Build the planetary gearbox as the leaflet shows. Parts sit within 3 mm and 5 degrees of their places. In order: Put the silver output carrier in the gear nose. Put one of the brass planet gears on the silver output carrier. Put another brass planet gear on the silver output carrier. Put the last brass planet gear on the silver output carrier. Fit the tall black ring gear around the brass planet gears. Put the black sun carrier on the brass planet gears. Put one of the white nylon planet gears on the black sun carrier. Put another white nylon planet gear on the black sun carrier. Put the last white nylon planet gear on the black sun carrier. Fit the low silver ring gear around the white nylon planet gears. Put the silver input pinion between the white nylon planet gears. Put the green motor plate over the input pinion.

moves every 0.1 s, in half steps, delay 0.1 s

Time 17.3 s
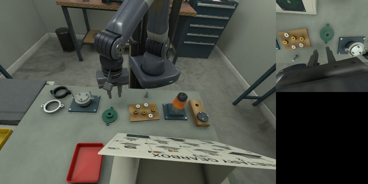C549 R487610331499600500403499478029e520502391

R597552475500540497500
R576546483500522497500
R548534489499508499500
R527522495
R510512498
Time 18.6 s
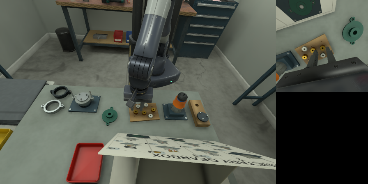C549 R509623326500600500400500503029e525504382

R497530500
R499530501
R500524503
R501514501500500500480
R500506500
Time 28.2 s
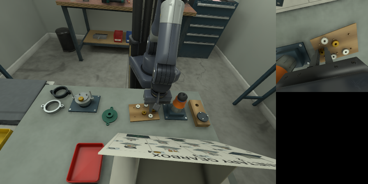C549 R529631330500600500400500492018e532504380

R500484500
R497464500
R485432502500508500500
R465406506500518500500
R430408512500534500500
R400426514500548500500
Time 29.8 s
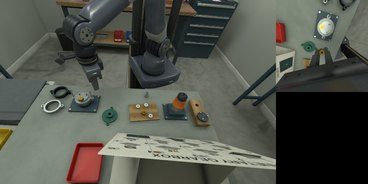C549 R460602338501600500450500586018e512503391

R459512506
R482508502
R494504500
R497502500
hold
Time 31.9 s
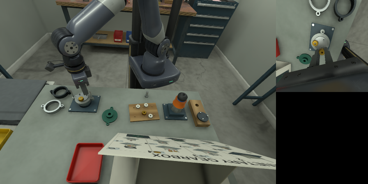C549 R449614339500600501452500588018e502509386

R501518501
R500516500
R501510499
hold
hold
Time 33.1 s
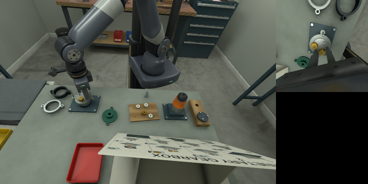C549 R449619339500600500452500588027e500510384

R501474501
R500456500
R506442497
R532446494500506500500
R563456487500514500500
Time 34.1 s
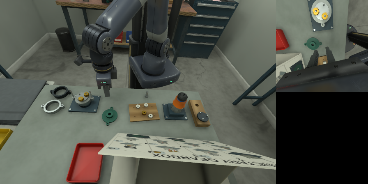C549 R479606333499600500488500599027e518502391

R629534472499564499500
R619542474500550500500
R612550475501536499500
R586550481500520497500
R556542486499508499500
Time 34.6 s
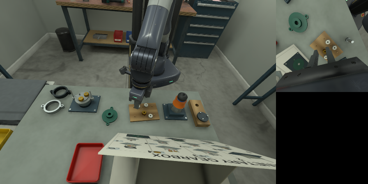C549 R512617327499600501535499594027e527502388

R531528493
R515516498
R504506498
hold
R500500500
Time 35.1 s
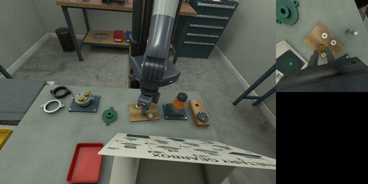C549 R518623325500600500536500593027e529503383

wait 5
R497500500
hold
hold
hold
R500512503
R500524503
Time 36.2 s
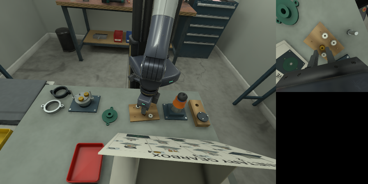C549 R518623325500600500536500593027e529503383

R499532501
R499530501500500500482
R499518501
hold
hold
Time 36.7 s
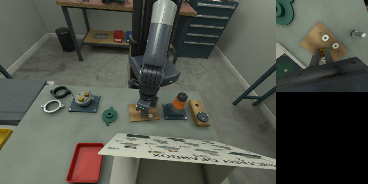C549 R518629325500600500536500593019e528505378

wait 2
R500486500
R499464501
R486432503
R466408507500502500500
R434410513
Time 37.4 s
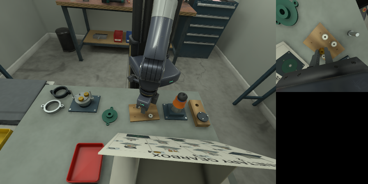C549 R517622326500600500536500593018e528503384

R406426520500504500500
R386446523500506500500
R379464525500506500500
R374476525501506501500
R374486525501506501500
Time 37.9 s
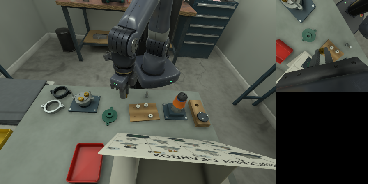C549 R491603330501600499540500592018e524500394

R374492525501506501500
R372496527
R377502525500504503500
R381508524
R407512518
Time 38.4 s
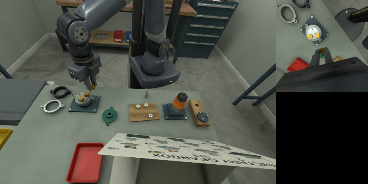C549 R457601337500600500545500589018e510504390

R438512511
R466510507
R486506503500500500500
R496504502
R499502501
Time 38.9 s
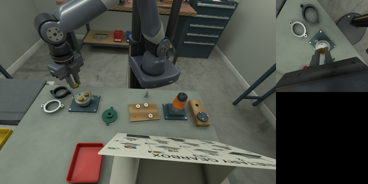C549 R441604339500600500545500589018e501508387

R500500500
hold
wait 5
R503498500
hold
hold
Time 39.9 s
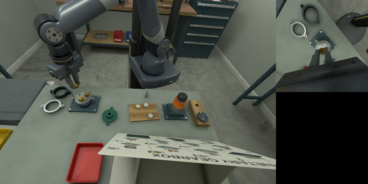C549 R441604339500600500545500589018e500509387

R501500501
R501504501
R501520501
R501538501
R501542501
R501538501
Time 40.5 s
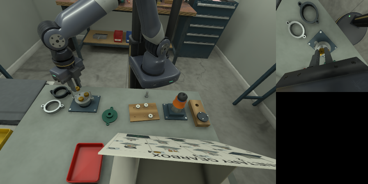C549 R441610339500600500545500589018e499510386

R500530500
R500522500
R501518501
R501516501
R500510500
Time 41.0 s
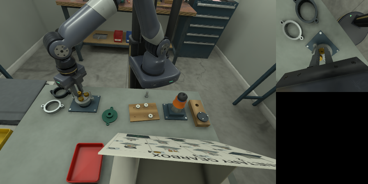C549 R441617339500600500545500589018e496512384

R500502500
hold
hold
R500502500500500500510
R500502500500500500509
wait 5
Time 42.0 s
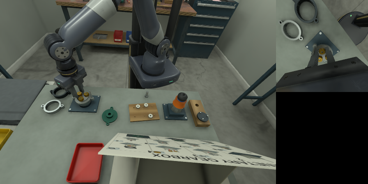C549 R441618339500600500545500589027e496512384

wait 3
R501488501
R501478501
R501462501
R497450503500500500540
R472452513500500500540
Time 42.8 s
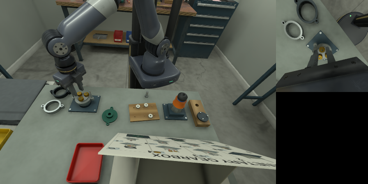C549 R441613340500600500545500589027e497511385

R443462524500502500540
R408490535500506503540
R400526541500508500534
R406554541500508500500
R419568535501508501500
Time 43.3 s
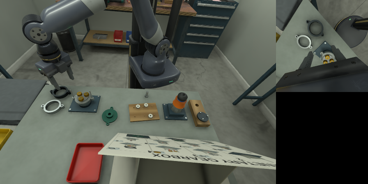C549 R424608346500600500548500588069e489515387

R444562525
R467546516
R485526508499500501500
R496512502
R500504500
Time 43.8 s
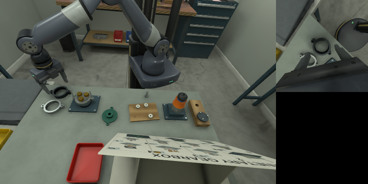C549 R410622352500600500551500586085e477524386

R501502501
hold
hold
hold
R503514497
R504530496
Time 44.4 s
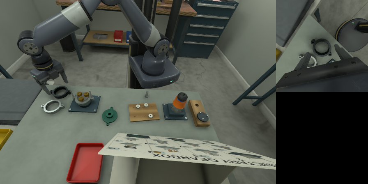C549 R410623352500600500551500586085e476525386

R503534497
R503530500
R503522500
R503516500500500500476
hold
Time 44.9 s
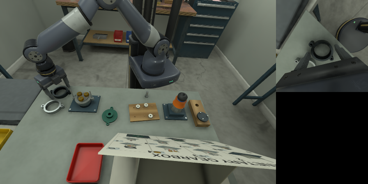C549 R410631351500600500551500586085e474528384

hold
hold
hold
hold
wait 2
R501472501
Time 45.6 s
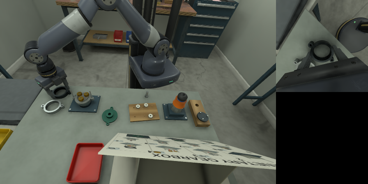C549 R410632351500600500551500586071e474528384

R504440498
R518408492
R539390484500502500500
R565392473500504500500
R589416465500506500500
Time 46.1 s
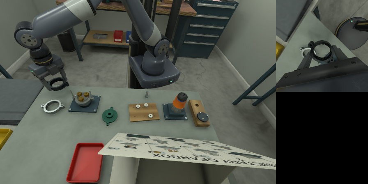C549 R416612349500600500552500585071e481520386

R606450456500506500500
R611478453
R593498461501502499500
R568506470
R537508483
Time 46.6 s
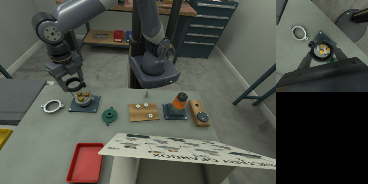C549 R442603338500600501555500583071e500509387

R517504494
R507502498
hold
hold
hold
R500504500
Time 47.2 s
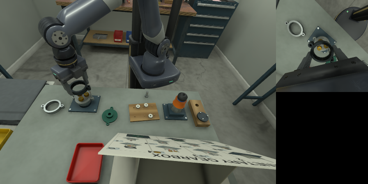C549 R445605337500600500555500583071e502508386

R500512500
R501520501
R501524501
R500530500
R501538501
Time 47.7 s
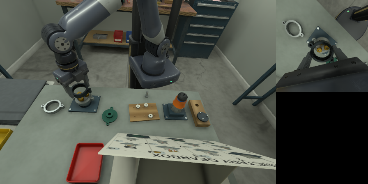C549 R445610337500600500555500583071e501509385

R501534501
R500526500
R500524500
R501524501
R501514501
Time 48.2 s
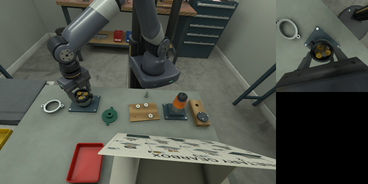C549 R445619337500600500555500583071e497512383

hold
hold
R500502500500500500510
hold
hold
hold
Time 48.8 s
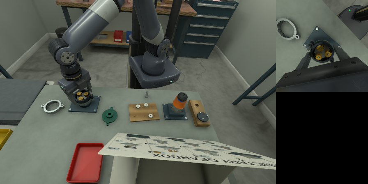C549 R445620337500600501555499583082e497512382

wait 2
R503486500
R503472500
R501452501
R506436500500500500482
R532442497
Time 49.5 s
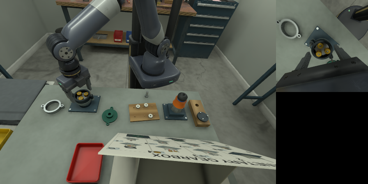C549 R445614337500600500555500583081e499510384

R565456492
R596466487
R614474482
R622478482
R624482483
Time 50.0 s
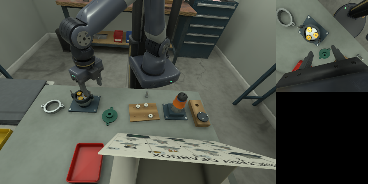C549 R465603334500600500555500584063e513503390

R624482483
R624482483
R622482485
R624480483
R625480482
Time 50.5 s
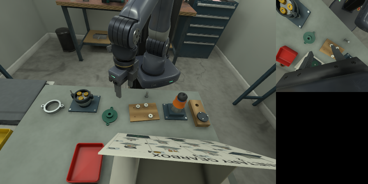C549 R498598330499600500555500583063e528499398

R627482483
R625482482
R625482482
R627484483
R624490483
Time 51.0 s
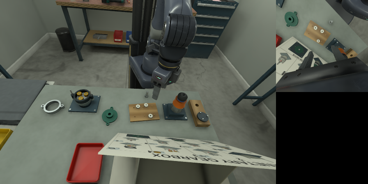C549 R532593326499600500555500584063e535498402

R625502482
R622520482
R613544484
R606566486
R593580487
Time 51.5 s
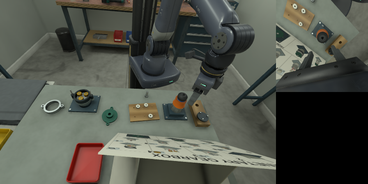C549 R565596323499600500555500584063e541500394

R579584488
R558570490
R539548493
R522526496
R510510498
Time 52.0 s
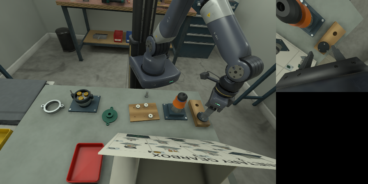C549 R584615320499600500555500584063e552506380

R503504500
hold
R500500500
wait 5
R496498502
hold
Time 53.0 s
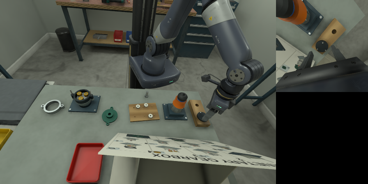C549 R586616320500600500555500583063e554507379

hold
R497500500
hold
R499502501
R499516501
R497530503
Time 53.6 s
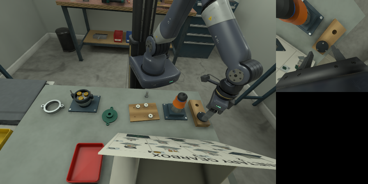C549 R585617320500600500555500583063e553506379

R497534503
R497530503
R499522501
R499512501500500500476
R499506501
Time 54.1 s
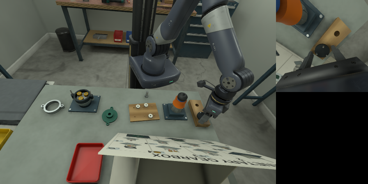C549 R585625321500600500555500583058e556509375

hold
hold
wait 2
R499476499
R496448499
R481416497
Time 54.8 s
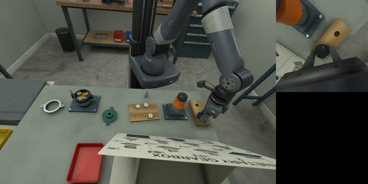C549 R585624320500600500555500584049e555508376

R463400493500498500500
R436398490500494500500
R415408490500492500500
R398424493500490500500
R388440498500486500500
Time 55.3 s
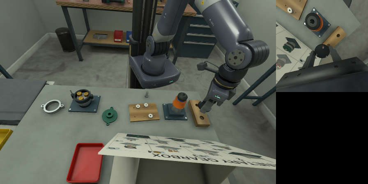C549 R573599318500600500552500585049e545502388

R380458504500484500500
R376474511500484503500
R373486517500482503500
R375496521499482501500
R374506525500482500500
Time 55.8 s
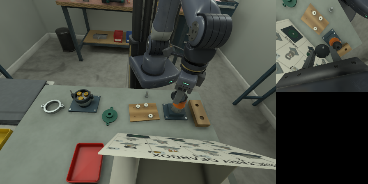C549 R541589319500600500539500592049e536499397

R375512527501480501500
R374516528500480503500
R378518529500482503500
R377520531500482503500
R378520529500484500500
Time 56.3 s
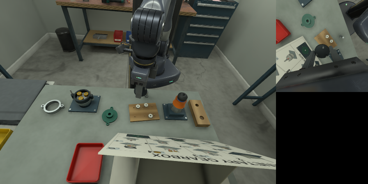C549 R507592326500600500522500597049e530499399

R377520528500486500500
R377520525500486503500
R377520525500488503500
R375520524501490501500
R376520522
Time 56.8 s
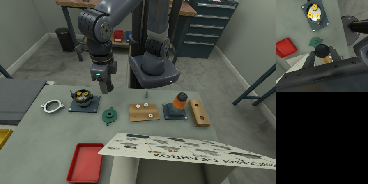C549 R474597333500600500509500600049e519501394

R385518519499496501500
R411516514499498501500
R441514508
R468510503
R485506502
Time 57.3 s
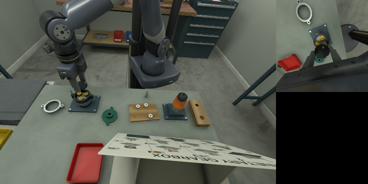C549 R446601337501600500506500600049e503507387

R494504500
hold
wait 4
R503498500
R504498501
hold
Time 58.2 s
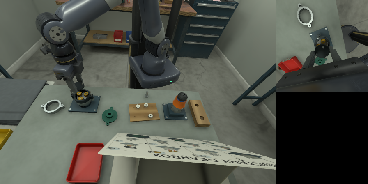C549 R445602337500600500506500600049e503508387

hold
hold
R500518500
R500538500
R500544500
R501538501
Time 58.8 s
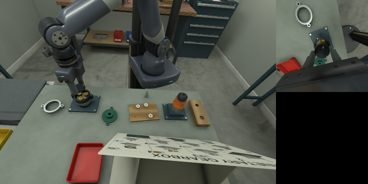C549 R445606337500600500506500600049e501509386

R501530501
R500524500
R500518500
R503516500
hold
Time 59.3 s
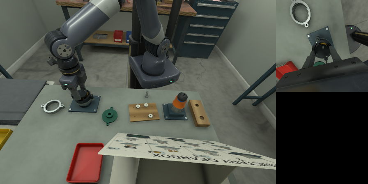C549 R445615337500600500506500600049e499511384

R501502501
hold
hold
R500500500500500500510
R500500500500500500509
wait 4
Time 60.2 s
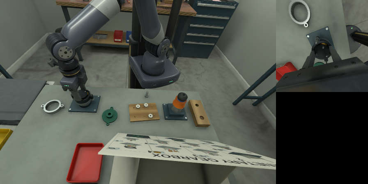C549 R445616337500600500506500600049e498511383

hold
hold
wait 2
R501474501
R507448501500500500471
R531444499
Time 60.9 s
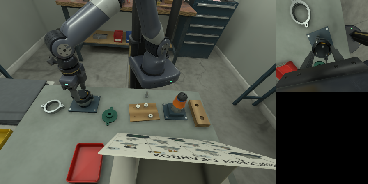C549 R445612337500600500506500600058e499510384

R561460496
R595478494
R617498493
R626512493
R626520493
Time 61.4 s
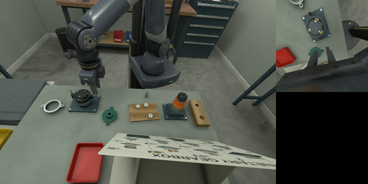C549 R468606336500600500506500600029e513503390

R626528493
R624536492
R614544494
R606552494
R578548495
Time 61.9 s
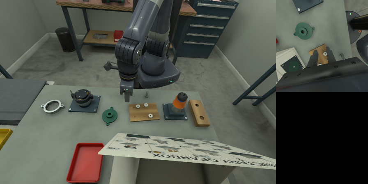C549 R501616335499600500506500600029e525500393

R551540498
R525526499
R510514498
R503506500
hold
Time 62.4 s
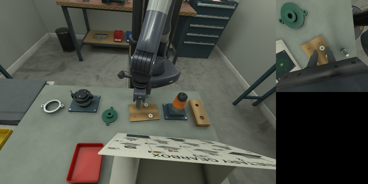C549 R510623334500600500506500600029e527502388

R500500500
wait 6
R497500500
hold
hold
hold
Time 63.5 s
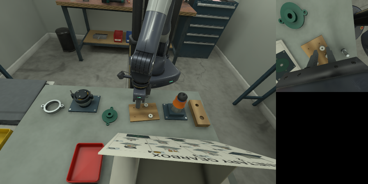C549 R510624334500600500506500600029e526502388

R501512501
R501524501
R500528500
R500524500
R500518500
R500512500500500500484
